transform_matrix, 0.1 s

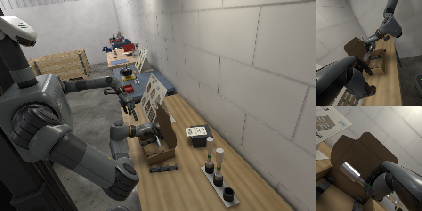R 499 -11 943, 53 -8 -84, 84 -7 53, 8, tips 18 34 123, 25 59 124, 6 57 124, -14 43 56. L 421 263 982, -5 -21 -98, -44 88 -17, 17, tips 16 -24 123, 26 -70 125, 6 -44 75, -13 -40 66. Base. Camera 273 -745 1548, 30 83 -48, 91 -40 -13
right matrix: 0.102 0.842 0.530 0.499 0.994 -0.069 -0.082 -0.011 -0.032 0.535 -0.844 0.943; gripper: 0.008; thumb: 0.018 0.034 0.123; index: 0.025 0.059 0.124; middle: 0.006 0.057 0.124; ring: -0.014 0.043 0.056
left matrix: -0.897 -0.439 -0.050 0.421 -0.421 0.883 -0.208 0.263 0.135 -0.166 -0.977 0.982; gripper: 0.017; thumb: 0.016 -0.024 0.123; index: 0.026 -0.070 0.125; middle: 0.006 -0.044 0.075; ring: -0.013 -0.040 0.066
base: 0.000 0.000 0.000

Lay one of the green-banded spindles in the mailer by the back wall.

right matrix: 0.069 0.767 0.638 0.512 0.998 -0.054 -0.044 0.016 0.001 0.639 -0.769 0.932; gripper: 0.000; thumb: 0.021 0.061 0.111; index: 0.024 0.044 0.118; middle: 0.006 0.045 0.117; ring: -0.013 0.043 0.056
left matrix: -0.897 -0.439 -0.049 0.420 -0.421 0.883 -0.209 0.263 0.135 -0.167 -0.977 0.983; gripper: 0.016; index: 0.025 -0.070 0.125
